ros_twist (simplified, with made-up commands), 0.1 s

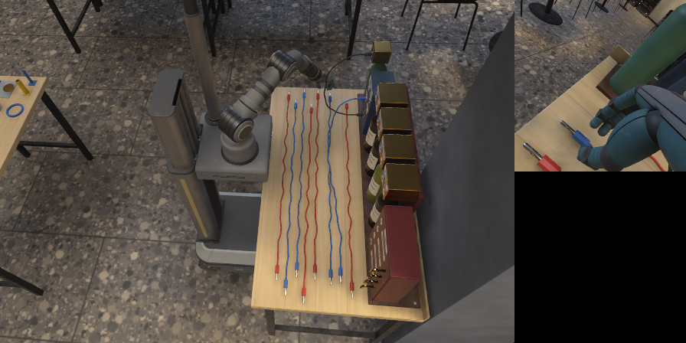R 399 453 87, -1 16 -99, 100 5 -1, 24, tips 12 21 105, 17 57 106, 3 58 106. Base. Camera 271 -875 1476, -9 52 -85, 100 8 -5

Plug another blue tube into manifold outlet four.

twist: {linear: {x: 0.016, y: -0.034, z: -0.009}, angular: {x: 0.00, y: 0.00, z: 0.00}}
gripper: {position: 0.024}
thumb: {thumb_x: 0.000, thumb_y: 0.000, thumb_z: 0.000}
index: {index_x: 0.000, index_y: 0.000, index_z: 0.000}
middle: {middle_x: 0.000, middle_y: 0.000, middle_z: 0.000}
cmd_vel: {linear: {x: 0.000, y: 0.000}, angular: {z: 0.00}}
